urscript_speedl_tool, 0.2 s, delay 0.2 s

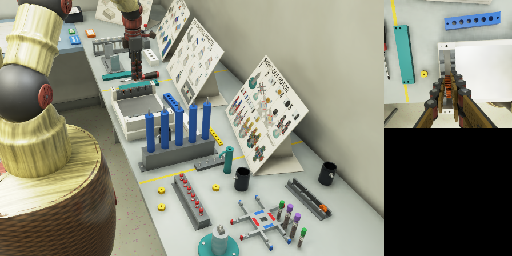R -222 738 1408, 0 100 -1, 38 -1 -93, 11. Base. Camera 886, 2 59 81, 100 -3 0

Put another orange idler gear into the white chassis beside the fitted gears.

speedl(in_tool([0.000, 0.001, 0.077, 0.00, 0.00, 0.00]), a=5)
rq_move(239)
set_base([0.000, 0.000, 0.00])
